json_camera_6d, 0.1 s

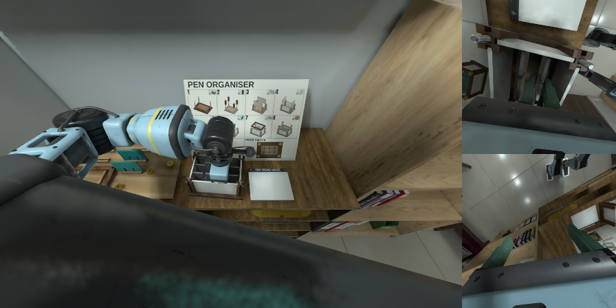R 366 64 179, 0 60 80, -97 -21 15, 110. L -30 82 541, -1 60 80, -8 80 -60, 17. Base. Head 15 53. Camera 541, 0 -60 -80
{"right": {"position": [0.366, 0.064, 0.179], "rotation": [-0.257, 0.775, -0.577, -0.966, -0.206, 0.153], "gripper": 0.110}, "left": {"position": [-0.030, 0.082, 0.541], "rotation": [0.997, 0.069, -0.043, -0.081, 0.799, -0.595], "gripper": 0.017}, "base": [0.000, 0.000, 0.000], "head": [0.260, 0.931]}

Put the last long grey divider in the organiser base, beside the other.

{"right": {"position": [0.366, 0.064, 0.179], "rotation": [-0.257, 0.776, -0.577, -0.967, -0.206, 0.153], "gripper": 0.110}, "left": {"position": [-0.030, 0.082, 0.541], "rotation": [0.997, 0.070, -0.043, -0.082, 0.800, -0.595], "gripper": 0.018}, "base": [0.000, 0.000, 0.000], "head": [0.259, 0.931]}
